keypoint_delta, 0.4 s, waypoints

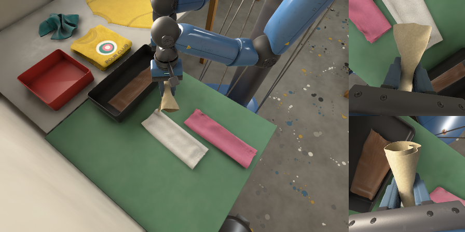R -25 575 532, 0 99 -12, 100 0 7, 27. L -18 576 403, 1 99 -13, -100 0 -7, 26. Base. Camera 1503, 1 88 47, 100 -1 0

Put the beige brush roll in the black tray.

R452506526495501521480501481 L391505536494500523478500483 B500500500
